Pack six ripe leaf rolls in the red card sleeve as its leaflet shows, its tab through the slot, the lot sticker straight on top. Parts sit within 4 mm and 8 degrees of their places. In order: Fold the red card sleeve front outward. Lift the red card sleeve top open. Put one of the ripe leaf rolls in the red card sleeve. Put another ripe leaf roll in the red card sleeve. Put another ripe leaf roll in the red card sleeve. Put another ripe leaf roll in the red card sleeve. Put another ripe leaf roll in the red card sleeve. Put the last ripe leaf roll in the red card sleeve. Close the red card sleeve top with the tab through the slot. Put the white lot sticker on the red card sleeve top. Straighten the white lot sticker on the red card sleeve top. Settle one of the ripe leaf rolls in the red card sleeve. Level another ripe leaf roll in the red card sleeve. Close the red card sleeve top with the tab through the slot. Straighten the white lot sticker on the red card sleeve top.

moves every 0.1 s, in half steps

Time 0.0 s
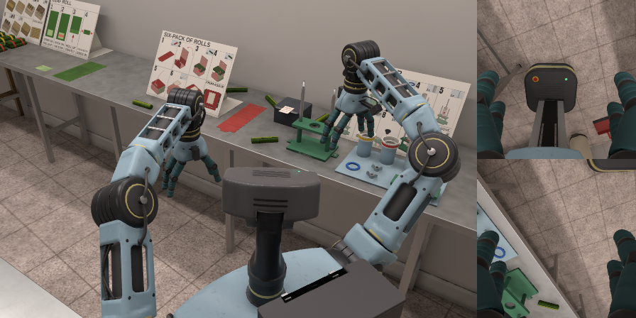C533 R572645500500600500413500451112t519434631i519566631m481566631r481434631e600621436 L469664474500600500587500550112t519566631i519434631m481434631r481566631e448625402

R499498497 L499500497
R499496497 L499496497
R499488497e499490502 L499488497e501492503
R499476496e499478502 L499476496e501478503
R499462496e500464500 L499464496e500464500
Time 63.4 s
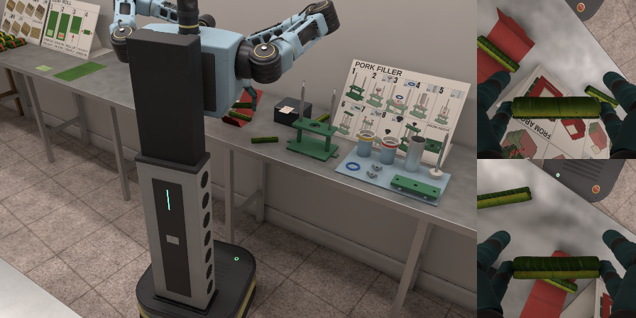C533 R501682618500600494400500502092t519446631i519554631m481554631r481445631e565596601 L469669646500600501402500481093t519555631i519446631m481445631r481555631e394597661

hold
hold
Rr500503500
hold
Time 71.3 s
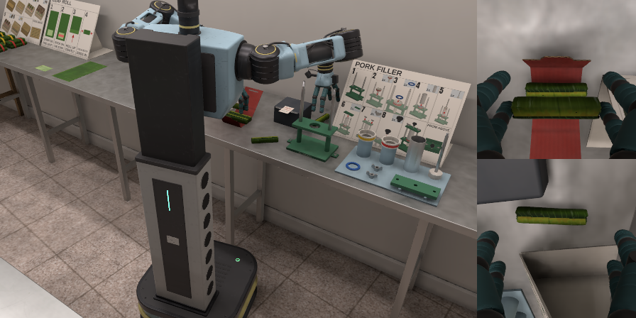C533 R587693647511599490563500577112t519434631i519566631m481566631r481434631e582611580 L492693641500600500416500554093t519555631i519446631m481445631r481554631e423611663

L489560488498502499500
L489576488m500504500
L491570490
L494558494
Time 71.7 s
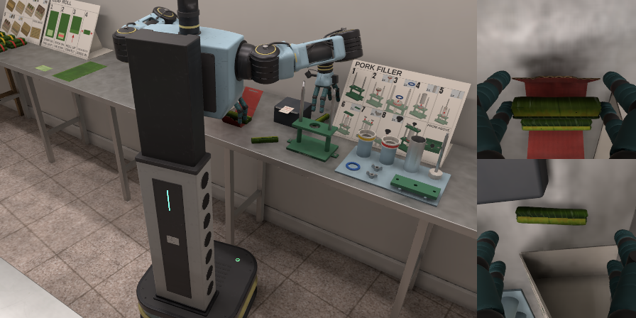C533 R587693647511599490563500577112t519434631i519566631m481566631r481434631e582611580 L491704640500600499416500555093t519555631i519446631m481446631r481555631e425617663

L497546497e510522497
L497534501e510514497
L499520502t500506500i500494500m500497501r500504501
L499510502t500511500i500488500m500489501r500511500
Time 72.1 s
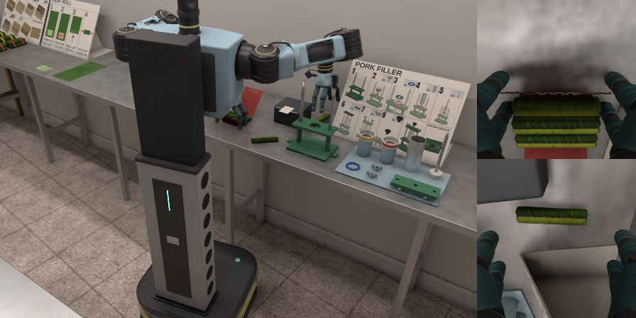C533 R587693647511599490563500577112t519434631i519566631m481566631r481434631e582610580 L490710640500600499416500555100t519558631i519443631m481444631r481557632e426620662

L499504502m500487500r500512500
Lm500492499r500508499
L498500499r500503499
hold
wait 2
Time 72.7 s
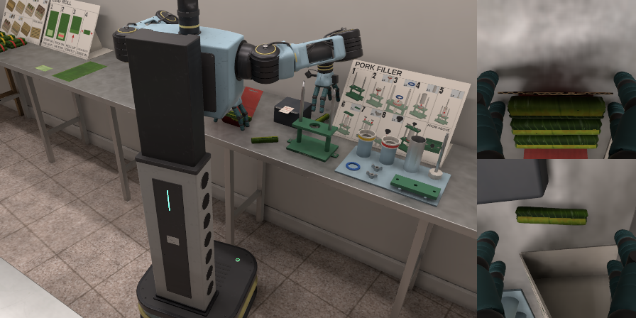C533 R587693647511599490563500577112t519434631i519566631m481566631r481434631e582611580 L491710640500600499416500555112t519566631i519434631m481434631r481567631e426620662

L498472499
L496444501
L482420504500498500500
L460416512500496500500
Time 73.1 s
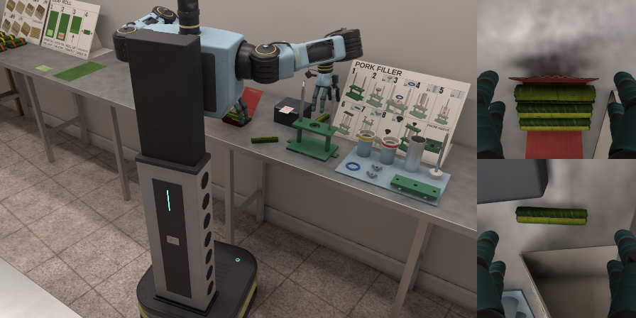C533 R587693647511599490563500577112t519434631i519566631m481566631r481434631e582611580 L490702641500600499416501554112t519566631i519434631m481434631r481567631e424616663

L423432527500490500500e418452510
L391452541500488500500
L365470549499484502500
L355480554499484502500
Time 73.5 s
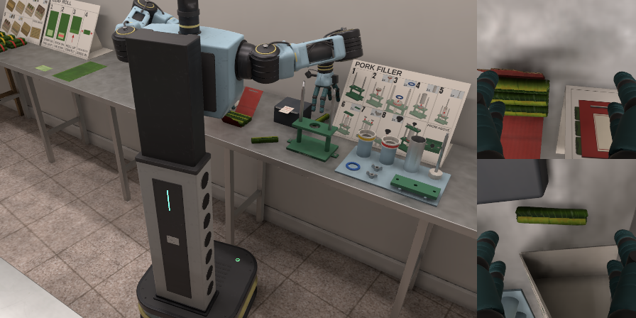C533 R586693647511599490563500577112t519434631i519566631m481566631r481434631e582610580 L473694647501600500412501548112t519566631i519434631m481434631r481567631e407609665

L351486553499484502500
L353490554499484502500e345492458
L351496553499484502500e350494443
L351500553499484502500e359508429
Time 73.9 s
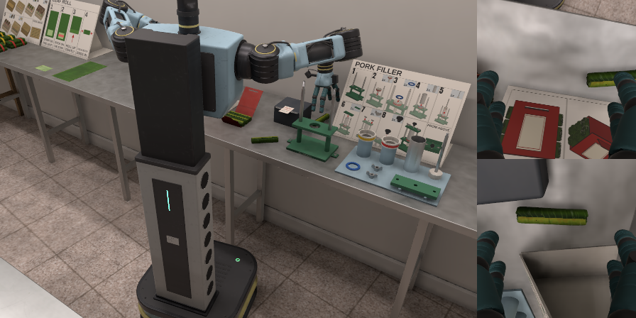C533 R586693647511599490563500577112t519434631i519566631m481566631r481434631e582610580 L449692656501600500409501540112t519566631i519434631m481434631r481567631e381608659

L351502553499484502500e362528415
L361502550501486504500e378538412
L397502535501490504500r500499500
L441504518501494504500
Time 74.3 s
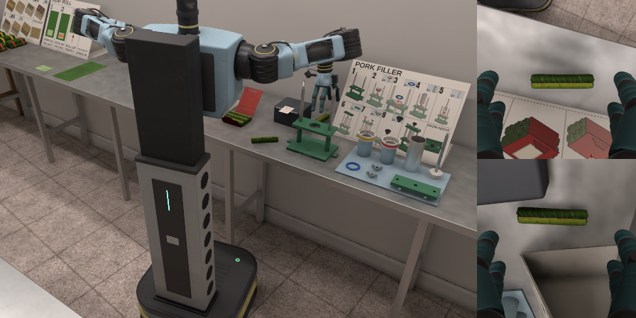C533 R586692647511599490563500577112t519434631i519566631m481566631r481434631e582611580 L429692664501600499406501534112t519566631i519434631m481434631r481566631e360612645

hold
hold
L498500499
hold
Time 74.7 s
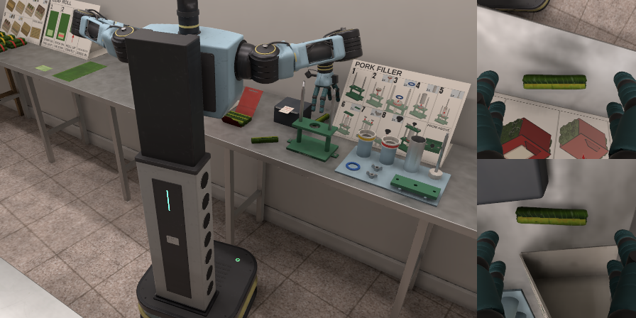C533 R586693647511599490563500577112t519434631i519566631m481566631r481434631e582611580 L428693665500600499406500533112t519566631i519434631m481434631r481566631e358613644

R498518493501504498500 L498520499
R496556488501510498500 L502558501
R497584484501512498500e497524509 L504588499502500501500e525530525
R501590485e494536517 L504594499
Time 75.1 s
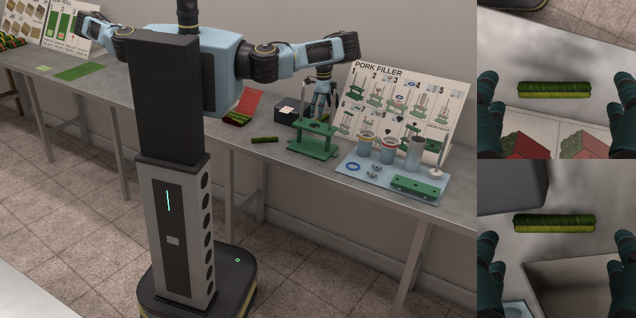C533 R586701645512599490567500574112t519434631i519566631m481566631r481434631e582613581 L428702665499600499406499533112t519566631i519434631m481434631r481566631e361615646

R504572489t500512500i500488500m500489500r500512500 L503574499t500489500i500512500m500512500r500494500e520530517
R501546492t500508503i500488504m500489504r500512504 L501546498e511518510
R500520494t500502500i500497500m500498500r500503500 L499522497t500496499i500505500m500505500r500494500e506504506
Rt500497499i500502499m500499499r500502499 Lt500498500i500503500m500501500e503502503
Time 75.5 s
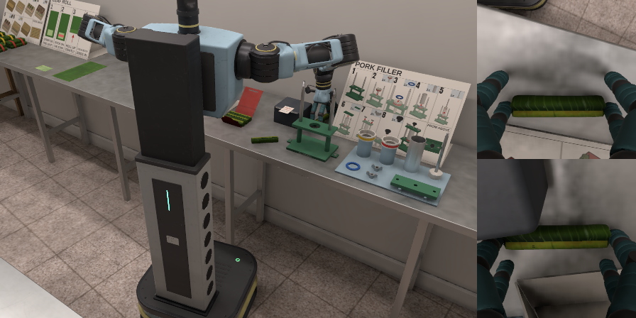C533 R586709644512599490568500574105t519439632i519560632m481558633r481442633e581616583 L428710665499600500406499533098t519557631i519443631m481442631r481561630e363619648

Rt500497499i500503499m500501498r500499498 Lt500495501i500508502m500510502r500489503
Rm500499498r500502498 Lt500486502i500522502m500523503r500477504
Rm500498499r500503499 Lt500479501i500533500m500536500r500464502
Rt500502501i500497501m500498501r500503501 Lt500485501i500525500m500533501r500467503
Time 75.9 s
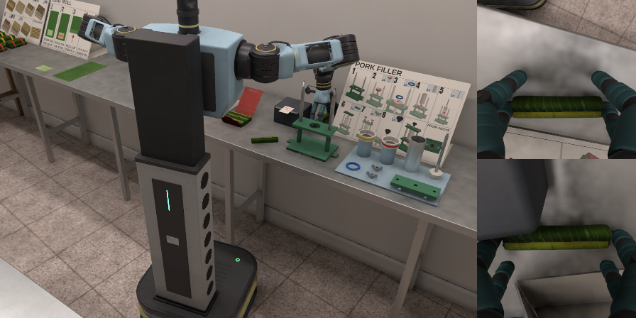C533 R586709644512599490567500574110t519437631i519563631m481557631r481444631e581616583 L428710665499600500406499533056t519540633i519467633m481446632r481557632e363619648

Rt500515503i500476504m500479503r500522503 Lt500511498i500484497m500501499r500497499
Rt500504500i500496500m500498500r500501500 Li500474498m500499499r500498499
Rt500501500i500497501m500497500r500503500
Rt500513503i500477503m500483500r500517499 Lt500505499r500497499
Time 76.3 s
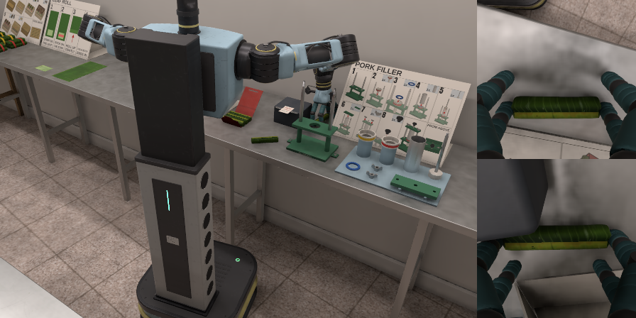C533 R586709644512599490567500574101t519441632i519558632m481549633r481452632e581616583 L428710665499600500406499533090t519553631i519448631m481445631r481555631e363619648

R498488499t500527503i500457500m500462496r500539495 L499490497
R496458501500498500500t500532501i500451497m500458492r500542491 L499470497
R490422503500486500500t500530500i500453495m500470490r500530489 L499444497
R483390501501466503500t500527497i500461494m500493496r500507496 L499418497r500498501
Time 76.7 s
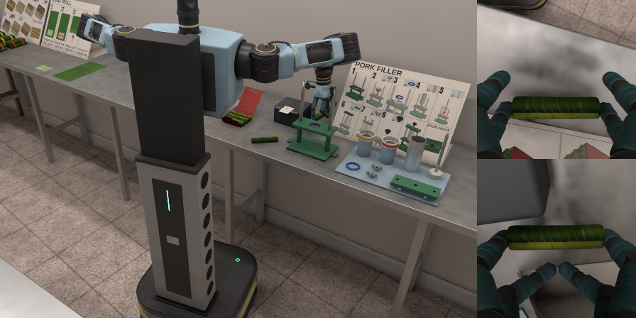C533 R586702645512599490565499576085t519449633i519550634m481508626r481494625e582614582 L428705665500600500406499533093t519554631i519446631m481444631r481555630e362618647

R463382498503444505500t500517499i500474497m500514503r500486504 L499414497m500502500
R425400496502430507500t500511499i500484498m500523505r500477506 L499436497
R389430496500422506500t500506500i500490499m500523504r500478505 Lm500503501r500498501
R362460498500420506500t500503500i500494500m500517502r500483502
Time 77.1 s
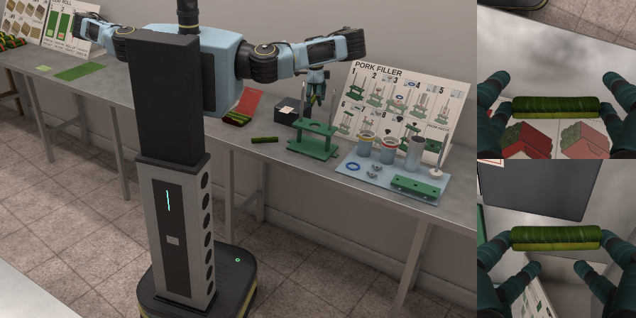C533 R574687645512599497532499595081t519451631i519548632m481530631r481472631e584609576 L428695665500600500406499533093t519554631i519445631m481444631r481555631e359616644

R347478497500420506500t500502500i500496500m500512501r500488501e489486526
R339490496499422508500t500501500i500497500m500509500r500491500e481484542 Lm500503501r500497501
R337496496497424508500t500501500i500498500m500507500r500494500e474486557 Le503494503
R337502494497424508500t500500501i500499500r500495500e466490569 Lm500504501
